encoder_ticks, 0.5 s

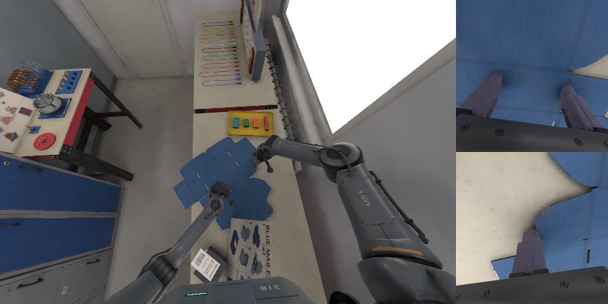R joints 66 20 -123 58 -37 3 102, 510 -199 21, 5 11 -99, -54 84 7, 0. L joints -2 1 -42 82 19 -78 52, 340 24 16, 6 3 -100, -49 87 -1, 85. Torso joints 666. Base. Head -4 67. Camera 218 -4 925, 39 -3 -92, -7 -100 0
2801,2280,645,2707,1625,2082,3214,0,2027,2057,1574,2977,2268,1165,2642,85,666,0,0,2048,2001,2813

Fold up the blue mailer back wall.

2819,2365,676,2834,1675,2060,3201,1,2032,2058,1565,2971,2273,1164,2647,86,666,0,0,2048,2001,2813
